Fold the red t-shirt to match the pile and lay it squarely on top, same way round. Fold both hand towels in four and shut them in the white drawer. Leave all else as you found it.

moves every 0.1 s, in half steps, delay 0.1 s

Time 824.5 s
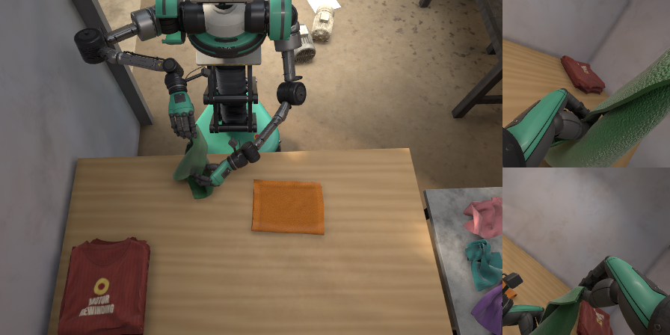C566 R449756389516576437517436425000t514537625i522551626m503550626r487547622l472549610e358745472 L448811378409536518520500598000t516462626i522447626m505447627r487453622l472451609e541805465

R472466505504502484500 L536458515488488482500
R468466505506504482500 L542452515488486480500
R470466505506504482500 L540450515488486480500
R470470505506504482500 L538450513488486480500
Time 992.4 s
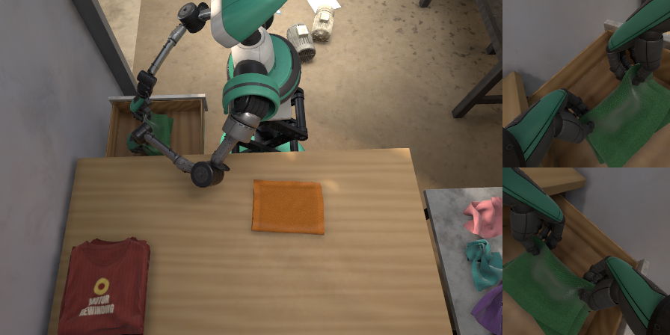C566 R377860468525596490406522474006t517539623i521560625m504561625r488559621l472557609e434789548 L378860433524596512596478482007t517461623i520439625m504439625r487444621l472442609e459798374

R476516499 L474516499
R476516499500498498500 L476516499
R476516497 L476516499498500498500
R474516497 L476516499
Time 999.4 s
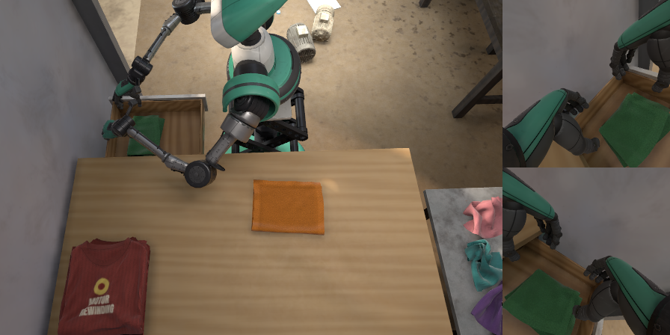C566 R370827464501599484400501498063t515508624i521586626m504586626r487587622l472589609e429779549 L364827428506599514594499465063t514492624i521414625m504414625r487414622l472411609e455788368

R531484463500532502500t500496500i500504500m500504500r500504500l500503499 L491484470502532502500t500504500i500496500m500496500r500496500l500496499
R529488459500532502500 L489486470502532502500t500502500i500498500m501498500r500498500l500498499
R529490457502532502500t500497500i500503500m500503500r500503500l499504499 L487486470502532502500t500504500i500496500m501496500r500496500l500497499
R527490459502532502500t500497500i500503500m501503500r500503500l500503499 L489490472502530502500t500502500i500498500m500498500r500498500l500498499
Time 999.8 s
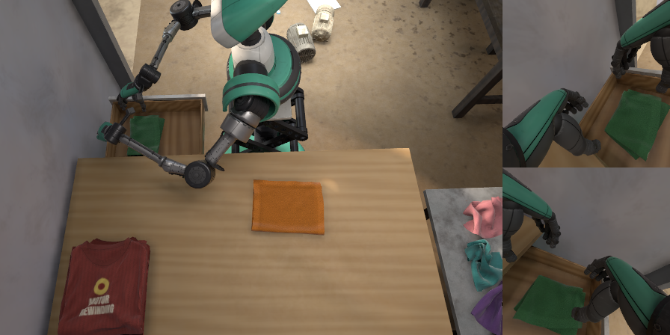C566 R376823455495599485403498523072t515503625i521591626m503591626r487591622l472592608e427780539 L361823421508599514582501443071t515496624i521410625m504410625r487409622l473410609e453786368

R527492457500530500500t500497500l500503499e494498432 L489494474502530502500t500504500i500497500m500497500r500497500l500495498
R525494455500530500500t500497500i500503500m500503500r500503500l500503499e496496430 L487494474500532502500t500502500
R523496453500530502500t500497500m500503500l500502499 L487494474500532502500t500504500i500497500m500496500r501497500l500496499
R523498453502530502500t500497500i500503500m500503500r500503500l500502499 L489496476500530500500t500502500m500498500l500498499
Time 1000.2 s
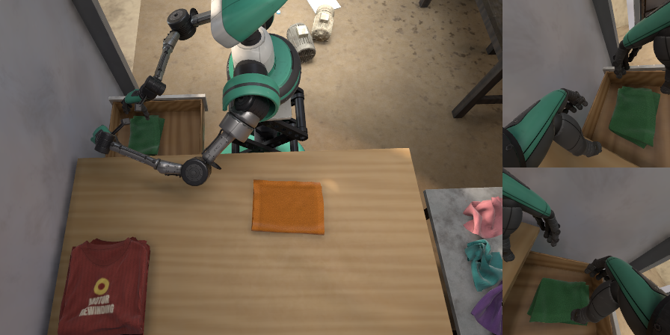C566 R380822447492599486409498541079t515500625i521594626m504594626r487594622l472595607e427780525 L359822417510599513570502429077t515499624i521407625m504407625r487407622l472405607e449784371

R519498460500526500500e506496434 L491498480500524500500t500503500i500497500m500498500r500497500l500499499
R515498470500520500500e503488452 L492498486500518502500t500501500
R506498486 L496498494500510502500i500499500m500499500
R504500494
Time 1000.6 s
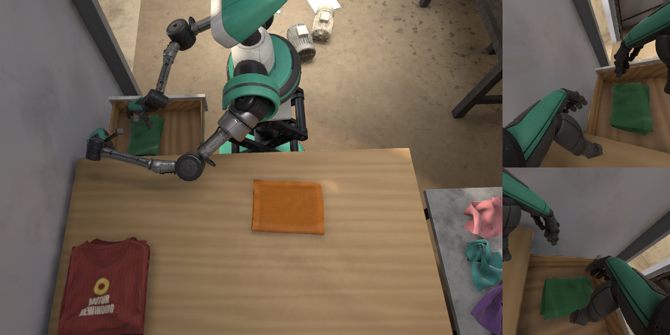C566 R384822440489599488417497555084t515498624i521596626m504596626r487597622l473595607e427778515 L358822413511599512558503419083t515502624i521404625m504405625r487404622l473407608e446782375

hold
hold
hold
B498501503
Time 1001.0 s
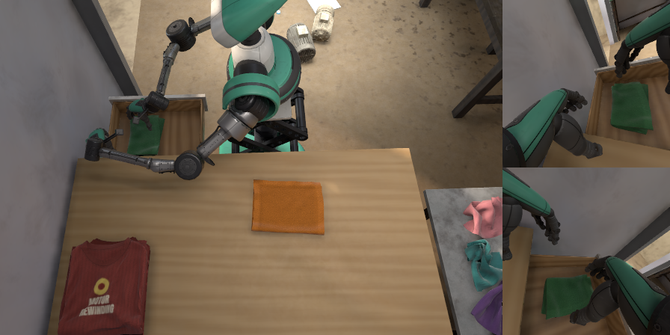C566 R384822440489599489417497555084t515498624i521596626m504596626r487597622l473595607e427778515 L357822413511599511558503418083t515502624i521404625m504404625r487403622l473407608e446782375

B492502510
R502498500 B483504522
B473506534
B464508546
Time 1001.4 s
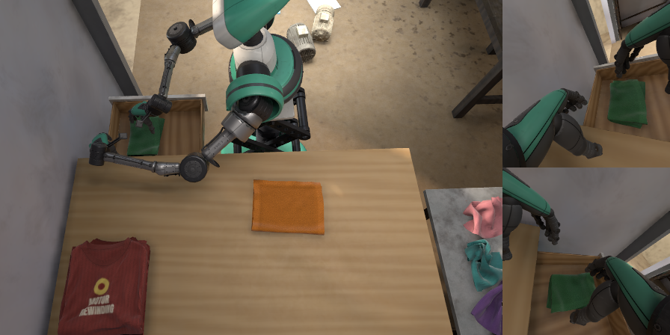C566 R391822432490599488414498551084t515498624i521596626m504596626r487597622l473595607e431779509 L366822404511599512562502421083t515502624i521404625m504404625r487403622l473407608e457782370

B456510556
B449511565
B443512572
B438512578
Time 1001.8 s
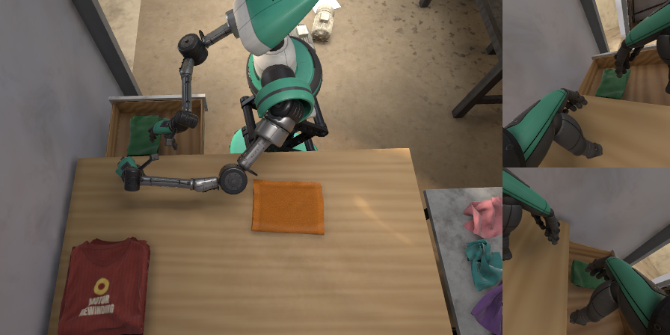C566 R420822409492599486406497535084t515498624i521596626m504596626r487597622l473595607e446779492 L400822377509599514574503433083t515502624i521404625m504404625r487403622l473407608e495782360

B435512583
B433512585
B433512586
B434513584
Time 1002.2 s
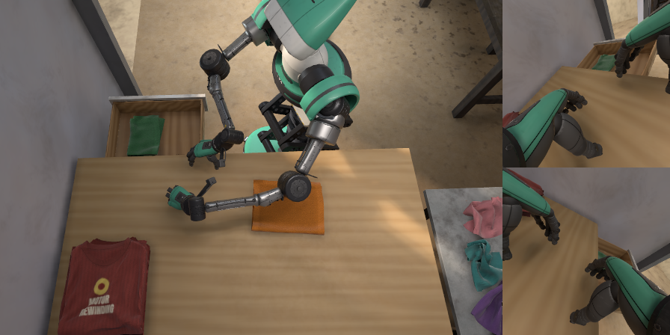C566 R470822385495599485401497510084t515498624i521596626m504596626r487597622l473595607e470778474 L459822349504599516589503455083t515502624i521404625m504404625r487403622l473407608e548782356

B436512582
B440512576
B445511570
B452510561
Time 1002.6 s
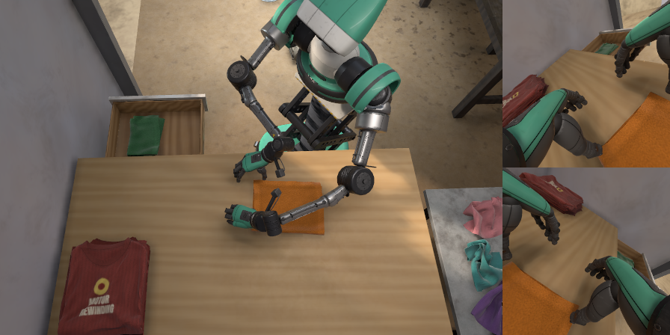C566 R508822376498599484400497491084t515498624i521596626m504596626r487597622l473595607e495778462 L504822339501599516596503472083t515502624i521404625m504404625r487403622l473407608e597782364

B459509553
B468507542
B477506530
B487504517
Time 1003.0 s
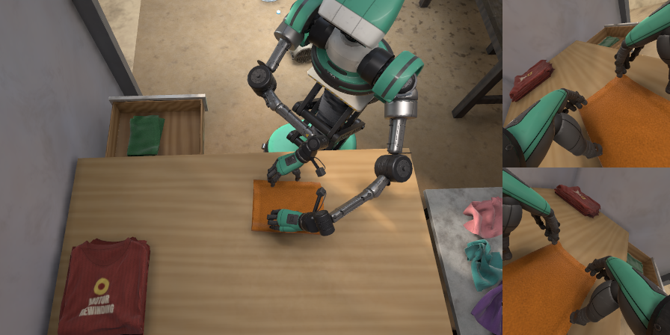C566 R534822375500599484402497479084t515498624i521596626m504596626r487597622l473595607e510778458 L535821337499599516599503484083t515502624i521404625m504404625r487403622l473407608e623782373

hold
hold
hold
hold
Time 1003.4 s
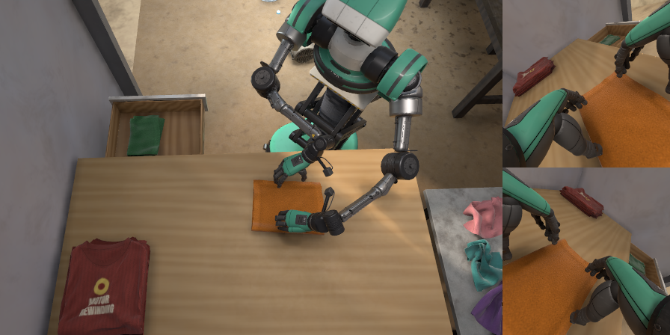C566 R535822374501599484403497478084t515498624i521596626m504596626r487597622l473595607e511779458 L537822337500599516599503485083t515502624i521404625m504404625r487403622l473407608e626782374

hold
hold
hold
hold
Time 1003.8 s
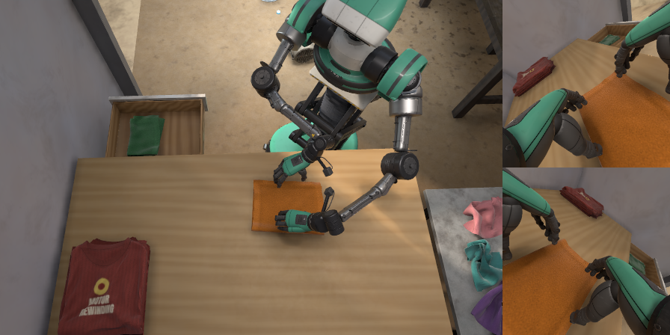C566 R536822374501599484403497478084t515498624i521596626m504596626r487597622l473595607e512778458 L537822337499599516599503485083t515502624i521404625m504404625r487403622l473407608e626782374

R497506500 L499506501
R499510501e497494500 L500510503
R499518501e494490500 L498518504
R497522500e494492500 L498524504
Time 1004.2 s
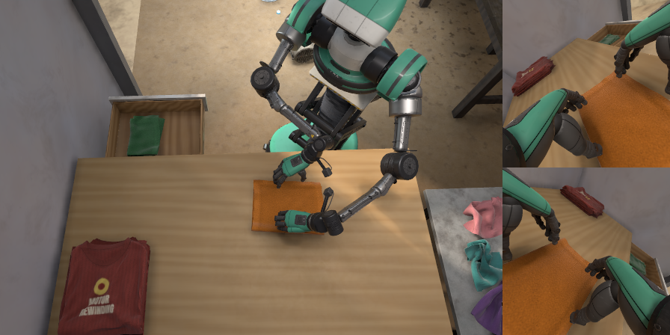C566 R536824374501599484403497478084t515498624i521596626m504596626r487597622l473595607e511778458 L537824337499599516599503485083t515502624i521404625m504404625r487403622l473407608e626783375

R494528500501500499500e499502501 L497530506
R494528500 L496528504
R496528498 L496528504
R497528500500498500500 L497528506
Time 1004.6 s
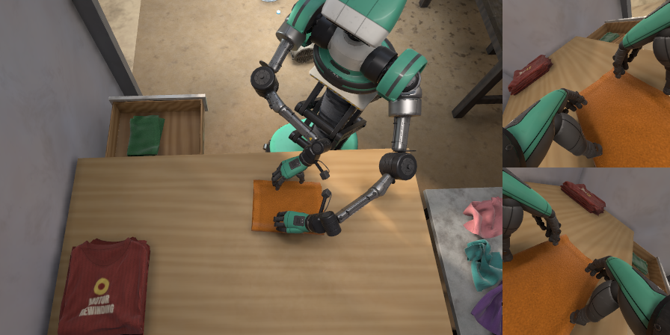C566 R535830374501599485403498478084t515498624i521596626m504596626r487597622l473595607e511779458 L536830338500599516599503485083t515502624i521404625m504404625r487403622l473407608e625785375

R497528500 L498528504500498500500
R496528501 L498526504
R497522500 L498524504
R497516500 L498516504
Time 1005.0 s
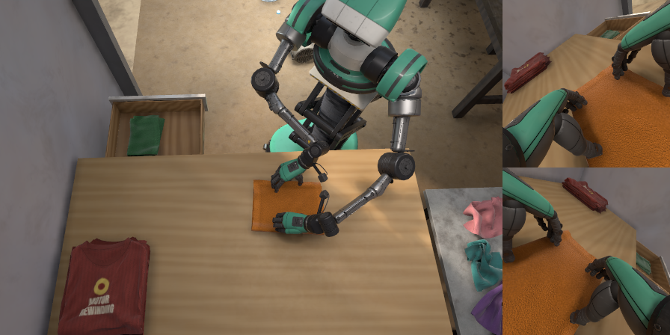C566 R534835374501599485403498477084t515498624i521596626m504596626r487597622l473595607e512781459 L536835339499599516599503486083t515502624i521404625m504404625r487403622l473407608e625787377

L499508501
hold
hold
hold
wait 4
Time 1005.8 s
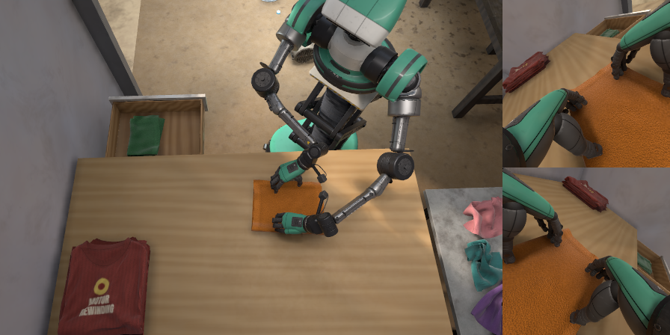C566 R534836374501599485403498477084t515498624i521596626m504596626r487597622l473595607e512782459 L536836339499599516599503486083t515502624i521404625m504404625r487403622l473407608e624788377

R501500499 L500500500
R501504499 L501504501
R501508499 L501506501
R500510500
R500508500 L500504500
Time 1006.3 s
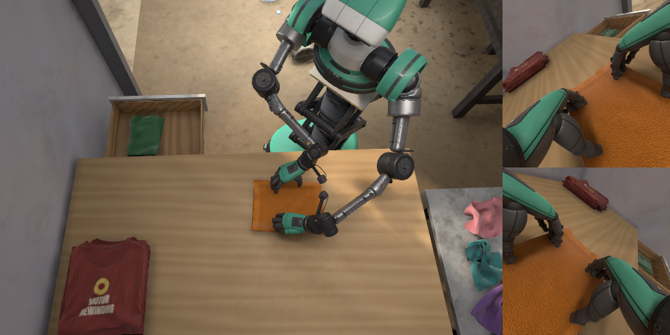C566 R534837374501599485403498477084t515498624i521596626m504596626r487597622l473595607e512782459 L536837339499599516599503486083t515502624i521404625m504404625r487403622l473407608e625788377

R501508499 L499504501
R501508499 L500504503
R501508499 L500504503
R499508499 L501506501
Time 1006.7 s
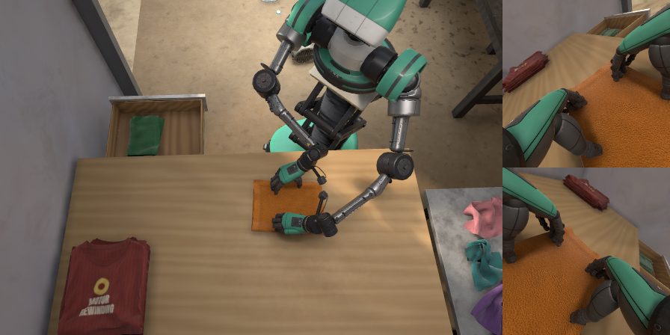C566 R534839374501599485403497477084t515498624i521596626m504596626r487597622l473595607e513783459 L536838339499599516599503486083t515502624i521404625m504404625r487403622l473407608e625788377

R500510497
R501510499 L500504500
R501510499t501501500i500501500r500499500l500501500 L499504501
Rt501506501i500498500m500499500r500495500l500498501 L500506500
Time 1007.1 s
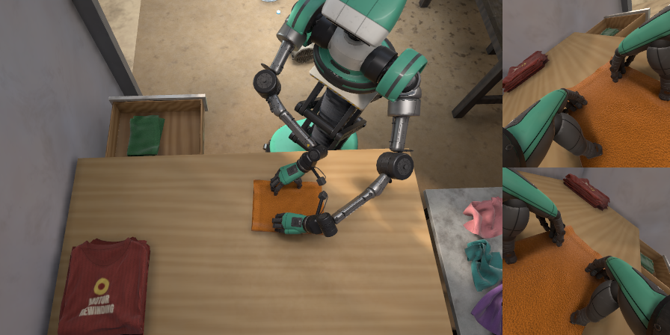C566 R534840373501599484403497477084t514497624i521597626m504596625r487597622l473595607e513783459 L536839340499599516599503486083t515502624i521404625m504404625r487403622l473407608e624789377

Rt501510501i499495501m500497500 L500506500
R500508500t501511501 L500506500
Rt501509501i500497500r500497500 L500506500
R499508501500500500500t501505500i500499499r500497500l500499500 L500506500
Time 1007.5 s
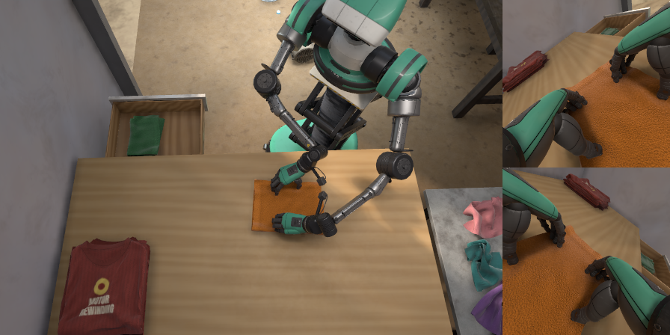C566 R534840373501599484403498477077t515502625i521592626m504594625r487593622l473593608e513783459 L536840340499599516599503486083t515502624i521404625m504404625r487403622l473407608e624789377

R499510501t501502500i500501499 L500506500
Ri500501500m500498500r500497500l500498501 L500506500
Rt500502500r500496500 Lt501500501
Rt500501500
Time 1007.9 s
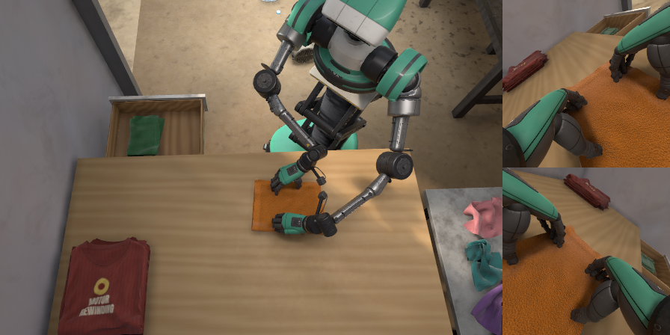C566 R534840373502599484403498476077t515501624i521593626m504594625r487591621l473591609e513783459 L536840340499599516599503486083t515502624i521404625m504404625r487403622l473407608e624789377

Lm500499501
hold
Rt500501500 Lt501501500m500501500r500502500l499498499
L501508501t500496501i500503501m500502500r500506500l499501501
Lt500490501i500506501m500504500
Rl500499500 Lt501486501i500507501m500504500
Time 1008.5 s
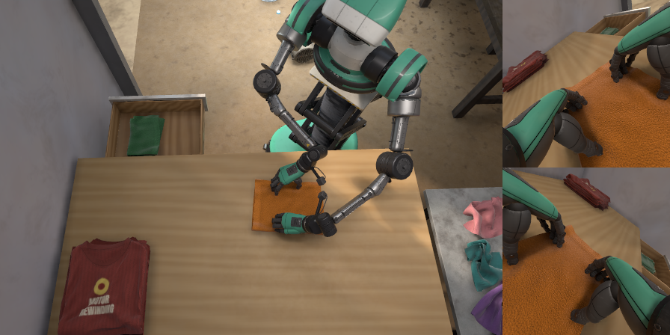C566 R534840373502599484403498476077t515501624i521593626m504593625r487590621l473590609e513783459 L535840340500599516599503486081t514502625i521406626m504405625r487407622l472408608e624789377

Lt501483501i500507500m500504500
R500510500t500500501r500499500l500501500 L500510500t501483500i500507500m500505500r500502500l500501500
Rt500501500r500503500l499505499 Lt501485500i500506500m500505500r500503500l500502501
Rt500505500r500499500l500501500 Lt500487499i500505500m500506500r500504500l500503501
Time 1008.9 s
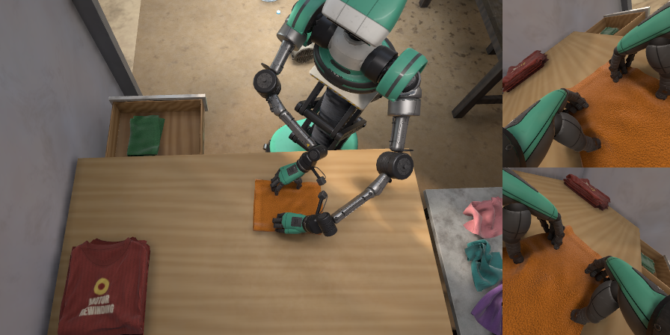C566 R534840373501599484403498476077t515501625i521593626m504593625r487590621l473591609e513783459 L536840340500599515599502486062t516490626i521415626m504410625r487410622l472409608e624789377

Rt500511500i500498500m500497500 L499508499t500494498i500503499r500506500l500505501
Rt500517500i500494500m500495500 Lt499498499i500502499m500505500r500507500l500507500
Rt501520499i500492500m500493500r500498500l500499500 Lt499498499i500504499m500507500r500508500l500505500
Ri500493500m500493500r500496500l500497501 L500508500t499501500i500501500m500504500r500503500l500502500
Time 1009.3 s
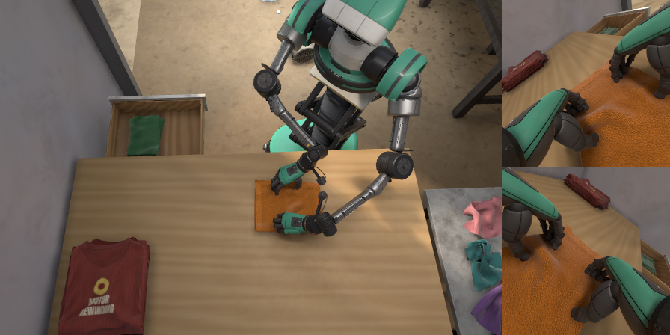C566 R534840373502599484403498476066t516510625i521589626m504591625r487590621l473591609e513783459 L536840340500599516599503486052t516484625i521419625m504415625r487417622l472416609e624789377

Rt500509499i500495500m500493500r500493500l500494500 Lt499507500i500494500m500497500r500496500l500495500
R500510500t499503500i500496499m500493500r500492500l500492500 Lt499511500i500490500m500493500r500491500l501494500
Rt499500500m500494500r500492500l500494500 Lt499512500i500492500m500492500r500491500
R500510500i500498500m500495501r500494500l500496500 Lt499512500i500496500m500494500r500493500l500497499
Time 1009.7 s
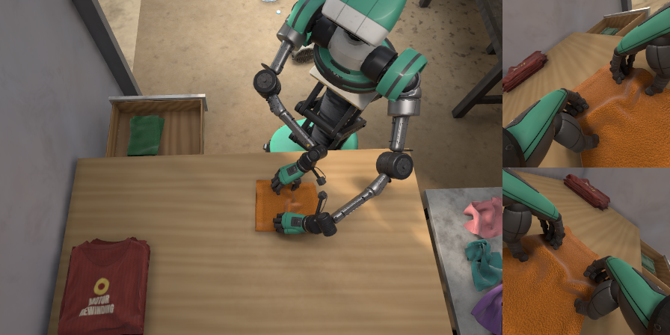C566 R534840373501599484403497477049t516519624i521583625m504584625r487583621l473582609e513783459 L535840340499599516599503486061t516489625i521413625m504413625r487413622l473411609e624789378

Rt499499500r500495500l500497500 Lt499510499m500496500l500497499
Lt499508499
Rt499499501 L501510499t499502500i500501500m500501500r500502500l500499500
Rt499496501i500501500m499500500r500501500l500502500 Lt500492500i500503500m500502500r500507500l500504501
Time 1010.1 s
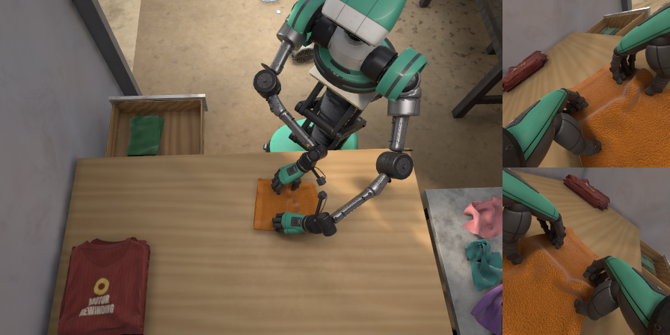C566 R534840373501599484403497477048t516519624i521581626m504582625r488578621l473579609e513783459 L535840340499599516599503486073t515498624i521410626m504409625r487408622l473408608e624789378

Rt499491501i500504500m500504500r500506500l500505501 Lt500483500i500507500m500504500
Rt499487500i500506500m500506500r500510500l500510500 Lt501476499i500510500m500506500r500505500
Rt499487500i500506500m500506500r500509500l500506500 Lt500481499i500509500m500507500r500505500l500504500
Rt498488500i500505500m500505501r500507500l500503499 Lt500490499i500506500m500507500r500508500l500507500
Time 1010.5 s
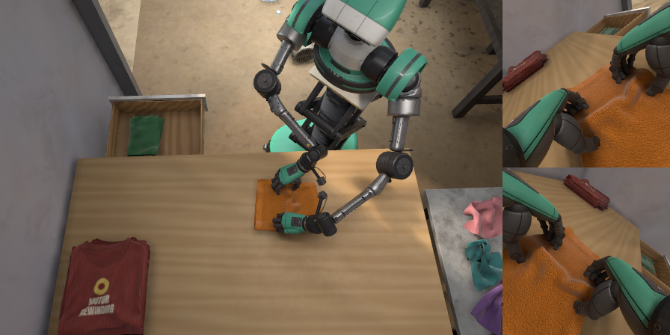C566 R534840373501599484403497477058t516513624i521586626m504585625r488585621l473588610e514783459 L536840340500599516599503486051t516482624i521419626m504414625r488414622l473413610e624789378

Rt498490500r500505500l500502499 Li500505500m500508500r500510500l500509500
Rt498491499m499503500r500504500 Lt499500500r500509500l500507500
Rt499497500i500499500m499499500r500499500l499502499 L501510499t499501500l500505500
Rt499504500m500499500r500495500l499499499 Lt499504501i500498500m499500500r500501500l500499500
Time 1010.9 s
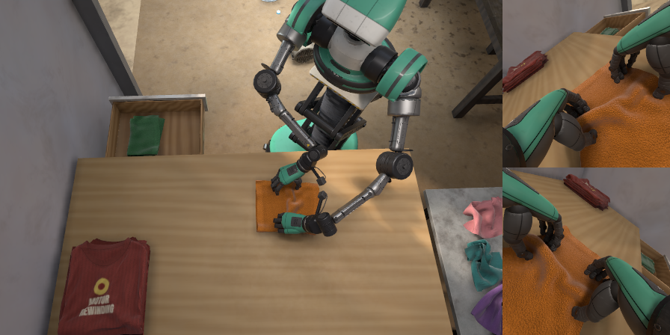C566 R534840373501599484403498477070t515504624i521589626m504589625r488590621l473587610e513783459 L535840340499599516599503486040t516478624i521425626m504421625r488424622l473424610e624789378

Rt500513500i500496500m500497500r500494500l499500499 Lt499510501i500493500m500496500r500493500l500492500
Rt500521499i500492500m500495500l499501499 Lt499514501i500490500m500493501r500489500l500489500
Rt501523498i500490500m500493500l499502498 Lt499514501i500491500m500493501r500490500l500493500
Rt500515499m500493500r500494500l499499498 Lt499514500i500495500m500494500r500492500l500496500
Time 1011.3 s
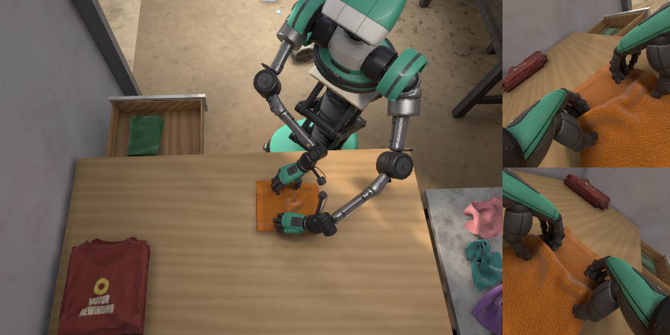C566 R534840373502599484403498477052t516517624i521583626m504586625r488585621l473583611e513783459 L535840340499599516599503486052t516484624i521417626m504417625r488417622l473414610e624789378

Rt500506499i500494499m500492500r500491500l500494498 Lt499512500i500499500l500498499
Rt499500500m500492500r500491500l500493499 Lt498511499
Rt499498500r500493500l500495500 Lt499503500i500502500m500501501r500501500l500501500
Rt499495501i500501500m500499500r500499500l500500501 Lt499494500i500501500m500501500r500506500l500504500
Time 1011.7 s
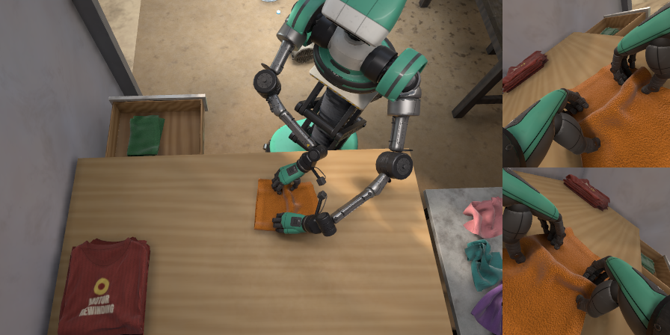C566 R534840373501599484403497477036t516526623i521576625m505578625r488576621l473576609e514783459 L535840340499599516599503486064t516493624i521414626m504413625r488412622l473412609e624789378

Rt499489502i500505501m499504501r500505501l500506501 Lt500485500i500505500m500503500
Rt499485502i500507501m499506501r500509500l500509500 Lt500478498i500508500m500505500r500505500
Rt499485501i500507500m500506501r500509500l500508499 L501510499t500479497i500509499m500506499r500504500l500501500
R500512500t499486500i500505500m500505500r499507500 Lt500487498i500507499m499507499r500507500l500505500
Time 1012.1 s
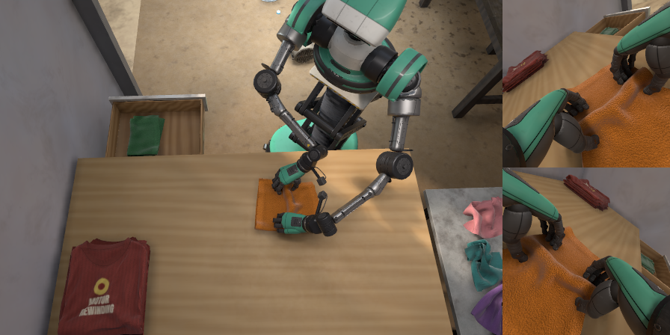C566 R534840373501599484403497477048t516518624i521582626m504581625r488581621l473584610e514783459 L536840340499599516599503486045t516479624i521421626m505416625r488417622l473416609e624789378

Rt498487499m500504500r499505500 Lt500497500m499507500r500509500l500508500
Rt498489500i500502500 Lt499502501r500508500l500507500
Rt498493500i500499500m500500501r500501500l500498500 Lt499503501r500506500l500504500
R500510500t499506500i500498500m500499500r500495500l500495500 Lt499506501i500499500m500501500r500501500l500499500
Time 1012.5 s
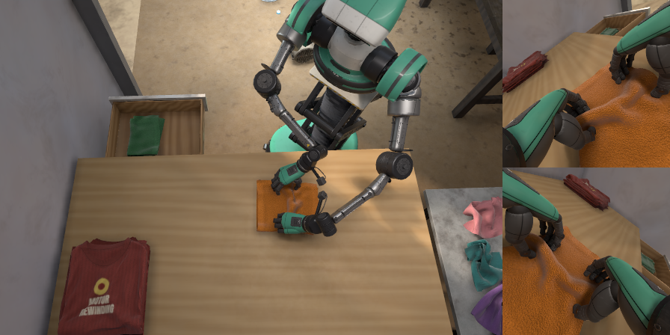C566 R534840373501599484403498477062t515508624i521585626m504585625r487585621l473587609e514783459 L535840340499599516599503486033t516472623i521426625m504423625r488425622l473425609e624789378

Rt500516499i500494500m500497500 Lt499512502i500495501m500497501r500495500l500494500
Rt501524497i500490499m500495499r500495500 Lt499515502i500493501m500495501r500492500l500493500
Rt501521497i500491499m500494499r500496500l500498500 Lt499514501i500494500r500492500l500494500
Rt500510499i500494499m500494500r500493500l500495500 Lt499513500m500495500r500494500l500496500
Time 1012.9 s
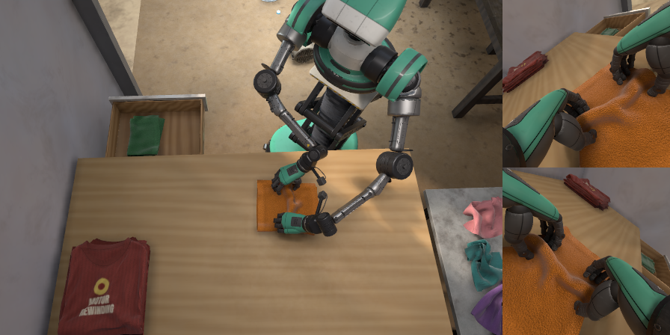C566 R534841373501599484403497477036t516528622i521576625m504581624r488581621l473581609e514784459 L535840340499599516599503486047t515481624i521419625m504420625r488419622l473418609e624789378

R500510500t499501501m500494501r500492500l500493500 Lt499512500
Rt499497501i500498500r500493500l500494500 Lt499511500r500497500
Rt499496501r500495500l500496500 Lt499507500i500502500m500500501r499500500l500502500
Rt499494501i500501500m500499500r500499500l500501500 Lt500501500i500501500m500499500r500501500
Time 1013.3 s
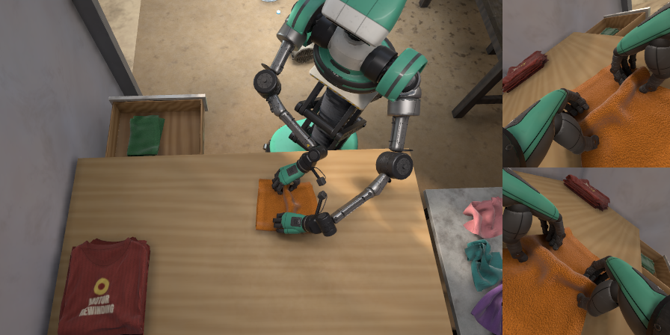C566 R534841373501599484403497477031t516529623i521574625m505576625r488574621l473574609e514783459 L535840340499599516599503486056t515489624i521418625m504417625r488416622l472416609e624789378

Rt499489502i500504501m499502501r500504500l500506500 Lt500490500i500504500m500502500r500507500l500505500
Rt499486502i500506501m499504501r500507500l500507500 Lt501482499i500507500m500504500
Rt499486502i500506501m500504501l500506500 Lt501477497i500509500m500505500
Rt499487501m500504501r500506501 Lt500484497i500507499m500505499r500505500l500503500
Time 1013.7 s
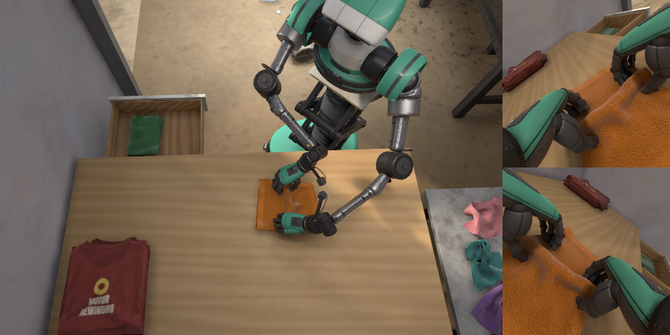C566 R534840373501599484403497477043t516521624i521579626m504578625r488578621l473581609e514783459 L536840340499599516599503486037t516475623i521425625m505420625r488422622l472421609e624789378

Rt499488500i500503500 Lt500494499i500505499m500506500r500507500l500506500
Rt499489500 L501510499t499501501r500507500l500506500
Rt498490499m499502500r499503500 Lt499504502i500500501r500506500l500504500
Rt498493500i499501500 Lr500505500l500503500
